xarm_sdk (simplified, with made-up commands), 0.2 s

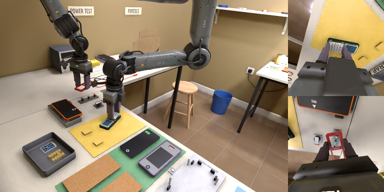R 287 -157 92, 1 0 -100, 35 -94 1, 46. L 265 63 32, 0 -1 -100, 93 36 0, 42. Base. Camera 679 599 506, -65 -58 -49, -69 72 8
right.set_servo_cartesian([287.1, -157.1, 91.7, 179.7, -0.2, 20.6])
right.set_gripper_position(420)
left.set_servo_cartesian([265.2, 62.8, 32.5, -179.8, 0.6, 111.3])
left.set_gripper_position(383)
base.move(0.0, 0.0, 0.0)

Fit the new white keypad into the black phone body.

right.set_servo_cartesian([286.6, -157.3, 91.9, 179.7, -0.2, 20.6])
right.set_gripper_position(331)
left.set_servo_cartesian([265.2, 61.5, 28.5, -180.0, 1.3, 110.5])
left.set_gripper_position(348)
base.move(-0.1, 0.1, 0.0)
